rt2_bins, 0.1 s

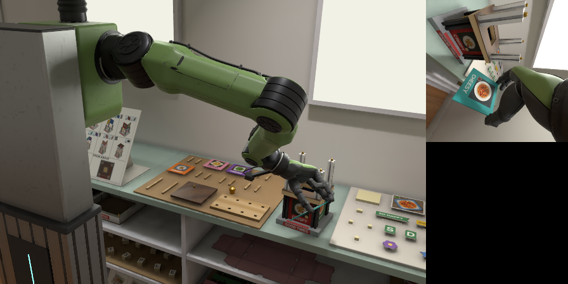R 288 -570 167, -30 -72 -63, 93 -36 -3, 78, tips 15 2 124, 24 99 126, 6 90 126, -10 42 59. Base. Camera -668 -708 685, 84 40 -35, 44 -90 1

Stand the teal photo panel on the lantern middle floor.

0 142 116 139 121 124 130 88 128 128 128 128 128 128 128 128 128 128 128 128 128 128 128
